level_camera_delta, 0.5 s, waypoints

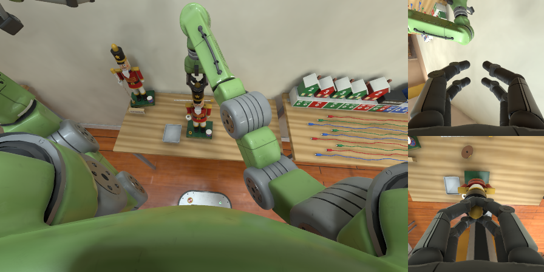R -26 506 480, -1 100 0, 100 1 -2, 0, tips 19 -4 145, 18 3 144, -18 3 145, -18 -3 145. L -203 107 356, 67 30 68, -66 -19 73, 22, tips 18 19 146, 18 -19 147, -18 -18 146, -18 19 147. Base. Camera 928, 0 90 43, 100 0 0

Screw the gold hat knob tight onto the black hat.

R500499501500500500519t499485502i500516503m500516501r500484502 L500500500500500500501t500501500i500499500m500500500r500500499 B500500500
